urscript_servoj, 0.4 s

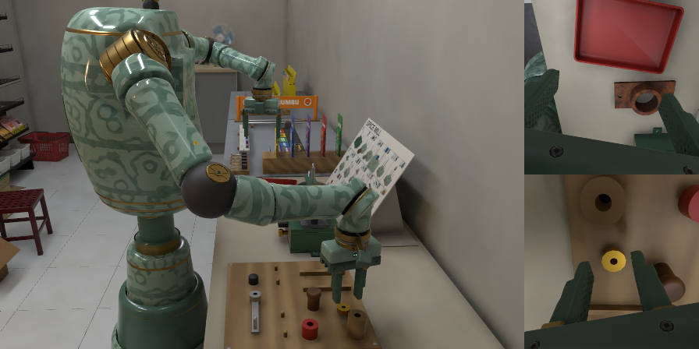R joints 39 46 -51 81 86 -96 -51, 452 -357 882, 0 0 -100, -97 -25 0, 38. L joints 63 79 -76 132 105 -98 -21, 308 332 1040, 0 0 -100, 97 -26 0, 98. Torso joints 453. Base. Camera 242 -1132 1431, 4 94 -34, 100 -4 0
servoj([0.6727, 0.8103, -0.8864, 1.4082, 1.5026, -1.6751, -0.8917]) # right
rq_move(167) # right
servoj([1.0910, 1.3843, -1.3293, 2.3089, 1.8362, -1.7186, -0.3719]) # left
rq_move(27) # left
set_torso([0.453])
set_base([0.000, 0.000, 0.0000])

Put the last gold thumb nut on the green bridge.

servoj([0.6751, 0.8068, -0.8893, 1.4118, 1.5017, -1.6790, -0.8828]) # right
